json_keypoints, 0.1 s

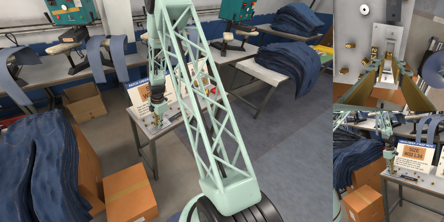R 703 -107 864, 0 0 -100, -99 -15 0, 23. Camera 53 171 1660, 65 -34 -68, -47 -88 0
{"arm": {"points": [703.0, -107.2, 984.3, 724.2, -103.6, 864.3, 681.8, -110.2, 864.2]}}

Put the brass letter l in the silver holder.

{"arm": {"points": [703.0, -107.2, 987.4, 727.5, -103.0, 867.4, 678.5, -110.7, 867.4]}}
